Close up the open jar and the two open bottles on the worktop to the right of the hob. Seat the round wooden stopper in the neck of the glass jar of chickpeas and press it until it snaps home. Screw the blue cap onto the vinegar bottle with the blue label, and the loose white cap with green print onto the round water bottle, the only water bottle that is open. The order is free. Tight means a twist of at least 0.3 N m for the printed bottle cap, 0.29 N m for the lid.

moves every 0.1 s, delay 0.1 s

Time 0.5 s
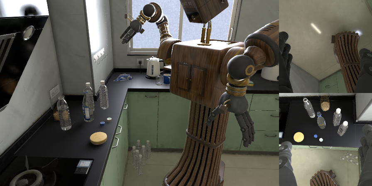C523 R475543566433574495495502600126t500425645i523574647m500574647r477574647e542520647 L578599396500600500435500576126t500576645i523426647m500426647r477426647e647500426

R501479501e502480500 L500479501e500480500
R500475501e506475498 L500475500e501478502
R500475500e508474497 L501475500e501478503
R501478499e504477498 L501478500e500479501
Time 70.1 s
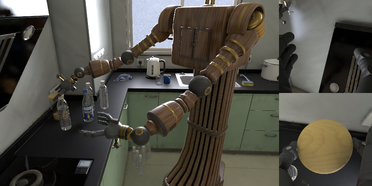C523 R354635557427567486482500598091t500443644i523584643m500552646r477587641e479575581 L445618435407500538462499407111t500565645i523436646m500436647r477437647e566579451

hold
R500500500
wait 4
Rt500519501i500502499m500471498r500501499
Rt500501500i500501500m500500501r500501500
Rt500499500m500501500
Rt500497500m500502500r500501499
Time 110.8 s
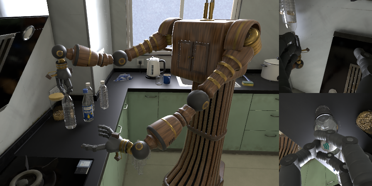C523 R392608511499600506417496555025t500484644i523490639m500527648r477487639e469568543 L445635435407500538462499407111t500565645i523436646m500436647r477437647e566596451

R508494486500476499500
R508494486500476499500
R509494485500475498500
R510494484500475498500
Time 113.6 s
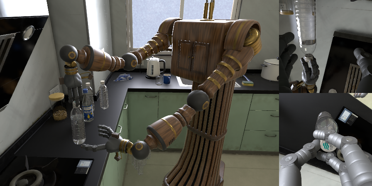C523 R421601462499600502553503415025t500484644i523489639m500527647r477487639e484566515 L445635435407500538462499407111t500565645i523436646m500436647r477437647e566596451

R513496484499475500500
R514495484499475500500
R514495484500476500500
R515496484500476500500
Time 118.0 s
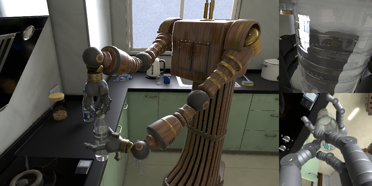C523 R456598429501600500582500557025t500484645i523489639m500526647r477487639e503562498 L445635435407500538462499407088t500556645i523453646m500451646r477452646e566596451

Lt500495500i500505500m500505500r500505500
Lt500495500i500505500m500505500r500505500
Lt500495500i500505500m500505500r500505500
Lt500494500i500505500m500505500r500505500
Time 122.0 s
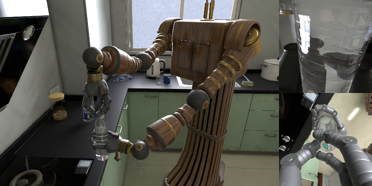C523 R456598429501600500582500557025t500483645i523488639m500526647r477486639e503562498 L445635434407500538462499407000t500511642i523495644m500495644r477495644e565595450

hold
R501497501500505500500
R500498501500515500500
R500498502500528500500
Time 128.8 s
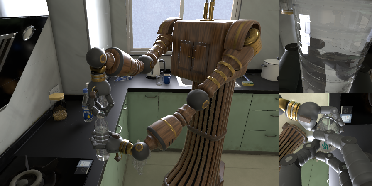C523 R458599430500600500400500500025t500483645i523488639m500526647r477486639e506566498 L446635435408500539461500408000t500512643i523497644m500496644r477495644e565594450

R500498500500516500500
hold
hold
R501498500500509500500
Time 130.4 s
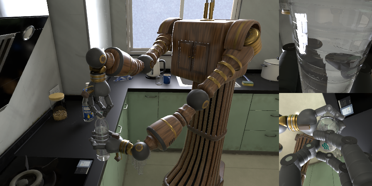C523 R458599430499600500406500535025t500483645i523488639m500526647r477486639e505565497 L446635435408500539461499408005t500515643i523493644m500492644r477492644e565594449

Lt500534500i500470502m500473502r500461500
R501497501499501500500 Lt500531500i500467501m500471501r500469501
Lt500528500i500469500m500471500r500472500
R501498500500500500500 Lt500521500i500473500m500476500r500479500
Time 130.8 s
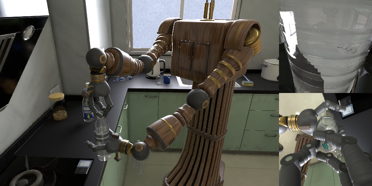C523 R458599430500600499407500536025t500483645i523488639m500526647r477486639e506565498 L445635434408500539461499408063t500544645i523463647m500463647r477457646e565594449

R501497500 Lt500514500m500482500r500486500
Lt500509500
hold
Lt500502500
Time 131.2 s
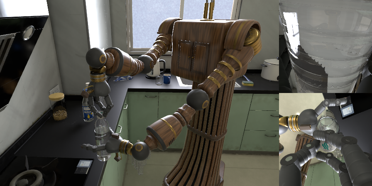C523 R458599430500600499407500536025t500483645i523488639m500526647r477486639e506565498 L445636434408500539461499408109t500564645i523437647m500437647r477436647e565594450

hold
hold
hold
hold
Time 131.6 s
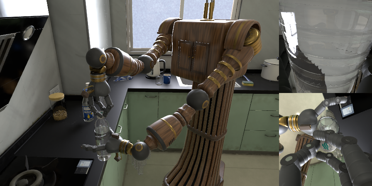C523 R458599430500600499407500536025t500483645i523488639m500526647r477486639e506565498 L445636434408500539461499408112t500566645i523436647m500436647r477436647e565594450

hold
hold
hold
hold
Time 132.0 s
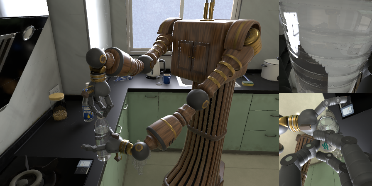C523 R458599430500600499407500536025t500483645i523488639m500526647r477486639e506565498 L445636434408500539461499408113t500566645i523436647m500436647r477436647e565594450

hold
R498498502
R494498504
R489498506
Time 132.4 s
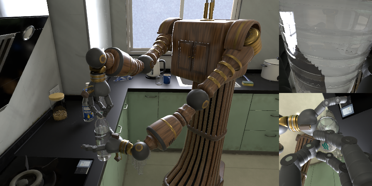C523 R458599430500600499407500536025t500483645i523488639m500526647r477486639e505565498 L445636434408500539461499408113t500566645i523436647m500436647r477436647e565594450

R484498510500501500500
R478499515500502500500
R473500518500503500500
R468501524500504500500
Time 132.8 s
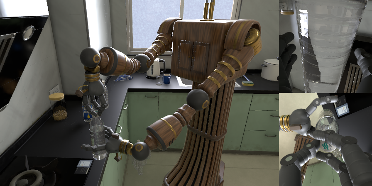C523 R450600434500600500407500538025t500483645i523488639m500526647r477486639e501564500 L445636434408500539461499408113t500566645i523436647m500436647r477436647e565594450

R465501529500505500500
R463503535500506500500
R463503538500507500500
R465504541501507501500
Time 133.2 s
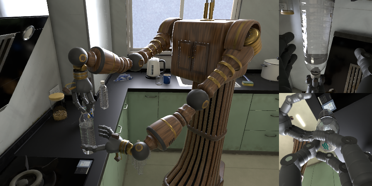C523 R435601446501600500411501545025t500483645i523488639m500526647r477486639e492564507 L445636434408500539461499408113t500566645i523436647m500436647r477436647e565594450

R466503543501507501500
R468504544502507500500
R469504544502508500500
R470504545501508501500t500524488m500465485
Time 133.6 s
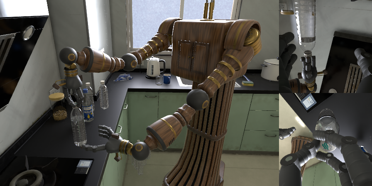C523 R419604465500600501416500554025t500483645i523488639m500526647r477486639e483567518 L445636434408500539461499408113t500566645i523436647m500436647r477436647e565594450

R470504546501508501500
R471504546502508501500
R472504547502508501500
R474505547501508501500
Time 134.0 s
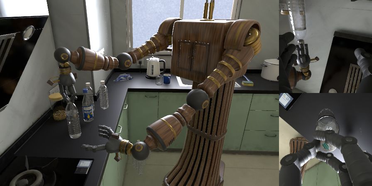C523 R405607486500600503424498564025t500483645i523488639m500526647r477486639e475568529 L445636435408500539461499408113t500566645i523436647m500436647r477436647e565594450

R475504546500508502500
R477505544501507502500
R479507540501507502500
R483506534500507502500
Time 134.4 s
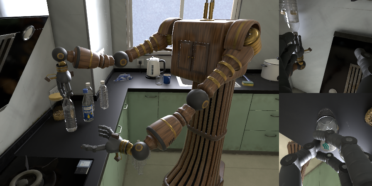C523 R393611506499600505432496573025t500483645i523488639m500526647r477486639e470568540 L445636435408500539461499408113t500566645i523436647m500436647r477436647e565594450

R487505529500506502500
R490504523501504502500
R493504517500503501500
R496503511500502501500
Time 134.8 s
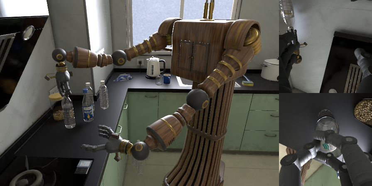C523 R386615519497600505439494579025t500483645i523488639m500526647r477486639e467568548 L445636435408500539461499408113t500566645i523436647m500436647r477436647e565594450

R498501505
R500499502
hold
hold
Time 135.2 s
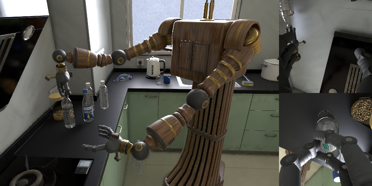C523 R384616523496600505440494580025t500483645i523488639m500526647r477486639e467568549 L445636435408500539461499408113t500566645i523436647m500436647r477436647e565594450

hold
hold
hold
hold
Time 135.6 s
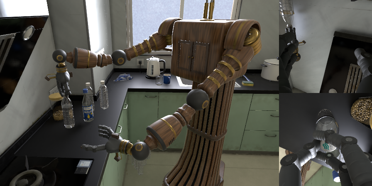C523 R385616523496600505440494580025t500484645i523488639m500526647r477486639e467568550 L445636435408500539461499408113t500566645i523436647m500436647r477436647e565594450

hold
hold
hold
hold
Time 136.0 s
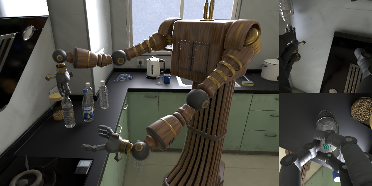C523 R385616523496600505440494580025t500484645i523488639m500526647r477486639e467568550 L445636435408500539461499408113t500566645i523436647m500436647r477436647e565594450

R501498500
R501499500t500523489
R501500500
R501501500
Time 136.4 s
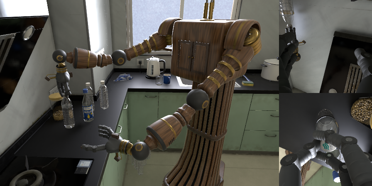C523 R385617523496600505440494580025t500483645i523488639m500526647r477486639e467568549 L445636435408500539461499408113t500566645i523436647m500436647r477436647e565594450

R501501500
R501501501
R501501501
R501500500
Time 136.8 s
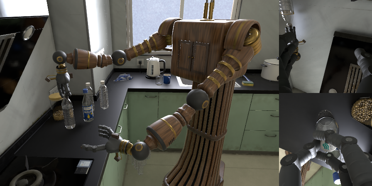C523 R385618523496600505440494580025t500483645i523488639m500526647r477486639e467568549 L445636435408500539461499408113t500566645i523436647m500436647r477436647e565594450

R501501500
R501503500
R500498500
hold
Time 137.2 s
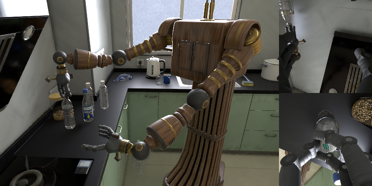C523 R385619523496600505440493580025t500484645i523488639m500527647r477486639e467568549 L446635435408500539461499408113t500566645i523436647m500436647r477436647e565594450

hold
R501498500
hold
hold
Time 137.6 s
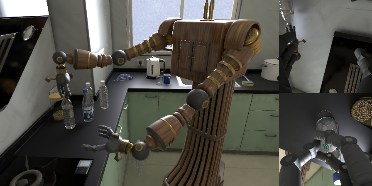C523 R384619523496600505440494580025t500484645i523488639m500527647r477486639e467568549 L445636435408500539461499408113t500566645i523436647m500436647r477436647e565594450

R501500500t500516493m500474491
Rt500505498m500492498
Rt500499500i500501500m500501500r500501500
Rt500498500i500503500m500502500r500503500
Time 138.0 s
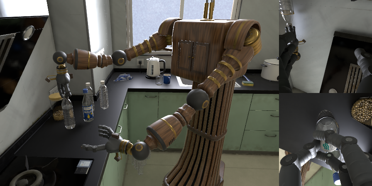C523 R385619523496600505440493580026t500483645i523488639m500527647r477486639e467568549 L445635435408500539461499408113t500566645i523436647m500436647r477436647e565594450

Rt500496500i500504501m500502500r500504501
Rt500495500i500507502m500503500r500507502
Rt500487500i500524505m500511499r500527506
Rt500481500i500537507m500521499r500541507
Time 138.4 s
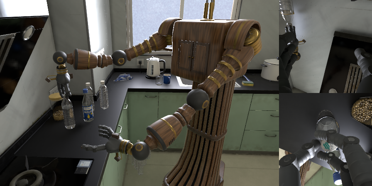C523 R385619523496600505440493580033t500480645i523492639m500531647r477490639e467568549 L445635435408500539461499408113t500566645i523436647m500436647r477436647e565594450

Rt500475500i500541506m500531497r500545506
Rt500483499i500532503m500527496r500537502
Ri500528500m500518496r500528500
Ri500523499r500522499
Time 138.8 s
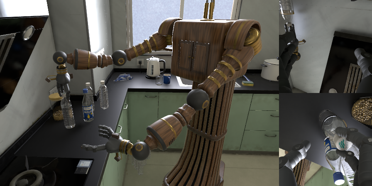C523 R385619522496600505440493580085t500459645i523531646m500562645r477532647e467568549 L446635434408500539461499408113t500566645i523436647m500436647r477436647e565594450

Rt500499500i500518498m500500499r500516498
R500498501i500512499m500494502
Rm500490503r500506499
Ri500498501m500488504r500497501
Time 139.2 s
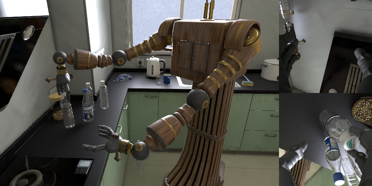C523 R385619523496600505440494580096t500456645i523552645m500569643r477552645e467568549 L445635435408500539461499408113t500566645i523436647m500436647r477436647e565594450

Ri500490501m500488502r500491501
Ri500489501m500488501r500490501
Rm500490501r500492501
R500500500m500491501
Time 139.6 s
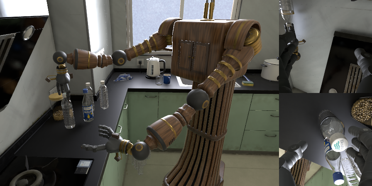C523 R385619523496600505440494580082t500455645i523547646m500555646r477547646e467568549 L445635435408500539461499408113t500566645i523436647m500436647r477436647e565594450

R500500499m500492500
Ri500499500m500493500
hold
hold
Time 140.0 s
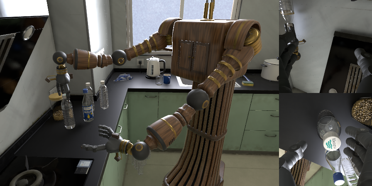C523 R385619522496600505440493580073t500455645i523544646m500546646r477543647e467568549 L446635435408500539461499408113t500566645i523436647m500436647r477436647e565594450

hold
hold
hold
hold
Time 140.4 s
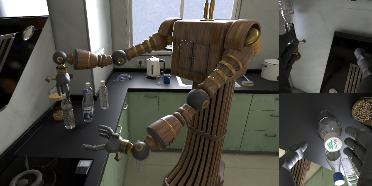C523 R385619522496600505440493580071t500455645i523544646m500544647r477543647e467568549 L445635435408500539461499408113t500566645i523436647m500436647r477436647e565594450

hold
hold
hold
R500493501
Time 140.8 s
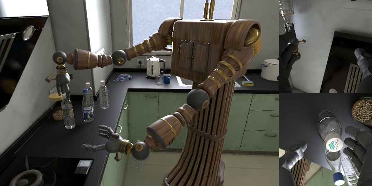C523 R385619522496600505440493580071t500455645i523544646m500544647r477543647e467568549 L445635435408500539461499408113t500566645i523436647m500436647r477436647e565594450

R501485501
R504477501499500502500
R508472502499501504500
R512475504498501506500
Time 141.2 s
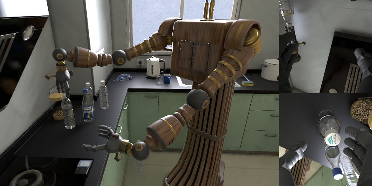C523 R385613522495600505440493580071t500455645i523544646m500544647r477543647e467569550 L445635434408500539461499408113t500566645i523436647m500436647r477436647e565594450

R515481505497500508500
R515485505498500508500
R513487504498500506500
R510491502499500504500
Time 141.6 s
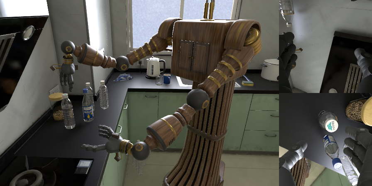C523 R391604524483599502442489581071t500455645i523544646m500544647r477543647e471580559 L446635435408500539461499408113t500566645i523436647m500436647r477436647e565594450

R505496501
hold
hold
hold
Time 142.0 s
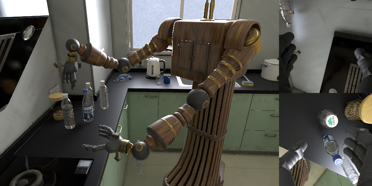C523 R393601525479598501442487581071t500455645i523544646m500544647r477543647e472583561 L446635434408500539461499408113t500566645i523436647m500436647r477436647e565594450

hold
hold
hold
R500499500
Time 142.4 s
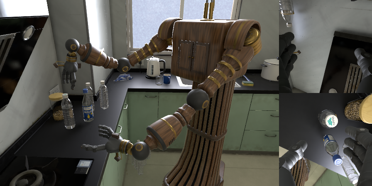C523 R393601525480598501442487581071t500455645i523544646m500544647r477543647e472583561 L446635435408500539461499408113t500566645i523436647m500436647r477436647e565594450

hold
R500499501
hold
hold
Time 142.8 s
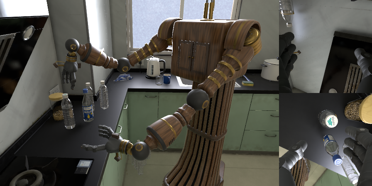C523 R393601525480598501442487581071t500455645i523544646m500544647r477543647e472583561 L445635435408500539461499408113t500566645i523436647m500436647r477436647e565594450

done
